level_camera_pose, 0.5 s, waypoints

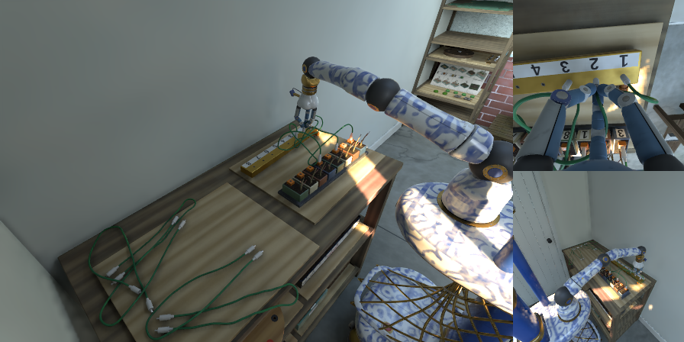R 197 608 1076, -1 100 4, 98 0 19, 0, tips 0 -13 148, 6 3 149, -5 2 149. Base. Camera 1537, -2 63 78, 100 3 0
R549652519499600504598500519000t500500500i500500500m500500500 B500500500

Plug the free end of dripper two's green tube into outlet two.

R548654519497600504598502519000t500509496i487493493m512494493 B500499500
